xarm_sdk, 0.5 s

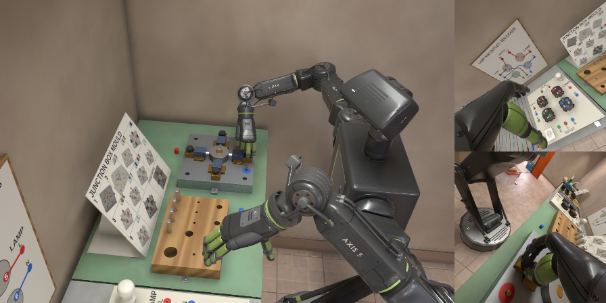R 351 -396 87, 0 0 -100, -14 99 0, 18, tips 9 30 123, 26 61 125, 6 64 125, -10 40 59, -21 40 54. L 351 388 471, 0 0 -100, -100 0 0, 96, tips 15 12 123, 21 -106 124, 4 -106 125, -13 -107 122, -28 -104 102. Base. Camera 349 936 1173, 5 -77 -63, -100 -9 3
right.set_servo_cartesian([350.8, -396.4, 86.7, 180.0, -0.1, -172.0])
right.set_gripper_position(157)
right.move_thumb(9.4, 29.9, 123.4)
right.move_index(25.5, 61.3, 124.6)
right.move_middle(6.0, 64.0, 125.0)
right.move_ring(-9.8, 40.1, 59.4)
right.move_little(-21.3, 39.9, 53.9)
left.set_servo_cartesian([351.5, 388.2, 471.2, 179.9, -0.1, -90.0])
left.set_gripper_position(850)
left.move_thumb(15.0, 12.0, 123.1)
left.move_index(21.1, -105.7, 124.2)
left.move_middle(4.0, -106.2, 125.3)
left.move_ring(-12.6, -106.9, 121.5)
left.move_little(-28.2, -104.4, 102.2)
base.move(0.0, 0.0, 0.0)

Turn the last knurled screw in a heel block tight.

right.set_servo_cartesian([350.7, -396.0, 88.1, 179.9, 0.5, -199.1])
right.set_gripper_position(12)
right.move_thumb(23.2, 60.3, 110.9)
right.move_index(21.7, 47.1, 119.3)
right.move_middle(5.0, 46.6, 117.6)
right.move_ring(-9.7, 41.6, 56.4)
right.move_little(-21.5, 41.6, 51.0)
left.set_servo_cartesian([350.9, 388.4, 471.2, 179.9, -0.1, -90.0])
base.move(0.0, 0.1, 0.0)
